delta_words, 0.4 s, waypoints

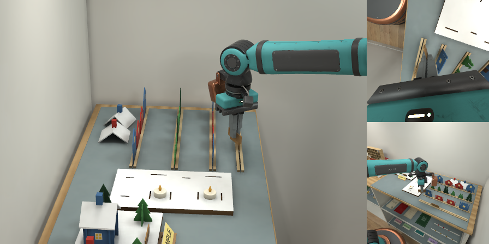R 160 770 1527, 0 100 0, -89 0 -46, 2. Base. Camera 893, 1 44 90, 100 -2 0

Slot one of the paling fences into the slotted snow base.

R left 38 up 1 near 47 ccw 23 close 2 B500500500
